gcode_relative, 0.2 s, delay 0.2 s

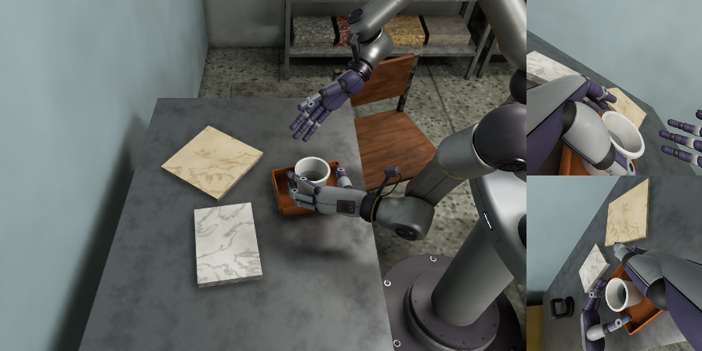R 539 -37 977, 1 99 -13, 78 -9 -62, 34, tips 61 114 82, 33 159 105, 5 170 111, -22 160 106. L 574 53 889, 39 -87 -31, -92 -39 -7, 106, tips 17 11 136, 28 -114 138, 5 -114 138, -17 -114 134. Camera 627 720 1637, 7 -66 -75, -100 -8 -2

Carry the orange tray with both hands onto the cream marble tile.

T1 G91 G1 X0.0 Y0.0 Z0.0 A0.0 B0.0 C0.0 S33.9
T2 G91 G1 X-8.8 Y6.6 Z23.6 A-5.0 B2.9 C4.7 S105.6
